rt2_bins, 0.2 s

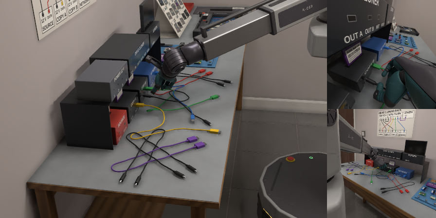R 668 447 52, 47 14 -87, 20 -98 -5, 5, tips 17 31 104, 18 65 105, 6 36 87, -9 32 78, -18 32 70. Base. Camera -35 1851 777, 38 -80 -46, -91 -41 -4

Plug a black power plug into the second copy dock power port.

0 130 129 125 128 128 128 240 128 128 128 128 128 128 128 128 128 128 128 128 128 128 128 128 128 128
